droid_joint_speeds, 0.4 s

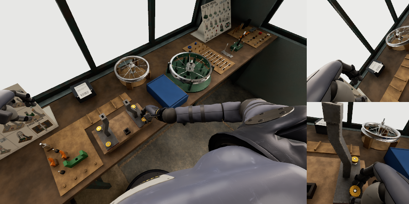R joints 20 47 -68 103 -1 -37 99, 447 -143 64, 7 44 -90, 99 -14 0, 23, tips 15 25 124, 24 64 126, 7 63 126, -10 40 66, -21 39 60. L joints 71 74 -75 130 47 -56 52, 501 238 380, 20 -6 -98, -94 25 -21, 33, tips 15 -23 124, 24 -71 126, 6 -71 126, -10 -40 66, -21 -39 60. Torso joints 825. Base. Head -27 57. Camera 113 -32 774, 49 -25 -84, -45 -89 0

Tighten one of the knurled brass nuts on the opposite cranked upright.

[-0.30, -0.28, 0.27, 0.10, -0.44, -0.75, 0.56, 0.97, 0.008, 0.078, -0.032, -0.006, -0.040, -0.014, -0.004, -0.030, -0.017, 0.000, 0.000, -0.010, 0.002, 0.001, -0.008, 0.00, 0.00, 0.00, -0.01, 0.00, 0.00, 0.00, 0.66, 0.000, 0.000, 0.000, 0.000, 0.000, 0.000, 0.000, 0.000, 0.000, 0.000, 0.000, 0.000, 0.000, 0.000, 0.000, 0.000, 0.000, 0.000, 0.000, 0.00, 0.00]
